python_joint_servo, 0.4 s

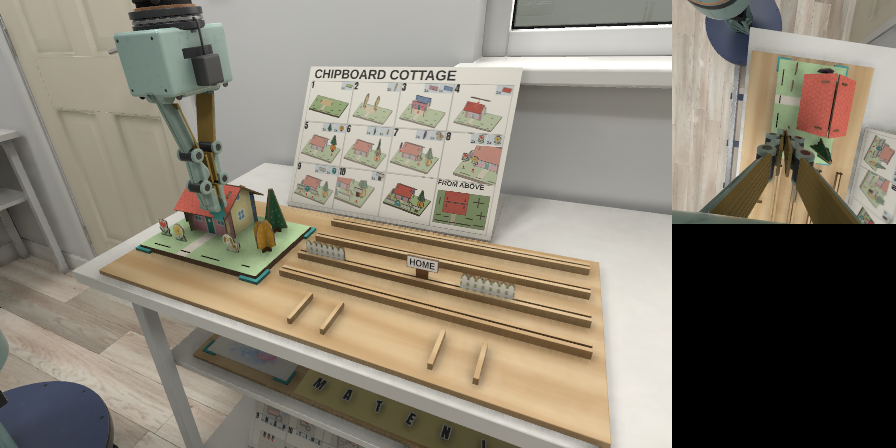R joints 59 28 128 -2 23 -147, 332 -503 127, 0 -3 -100, 100 0 0, 2. Torso joints 18. Base. Camera -94 -961 382, 77 43 -47, 46 -89 -6
arm.servo_j([1.022, 0.494, 2.231, -0.032, 0.395, -2.562])
arm.gripper.move(0.002)
torso.move(0.018)
base.move(0.000, 0.000, 0.000)

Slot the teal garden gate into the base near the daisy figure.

arm.servo_j([0.987, 0.503, 2.384, -0.028, 0.247, -2.537])
arm.gripper.move(0.000)
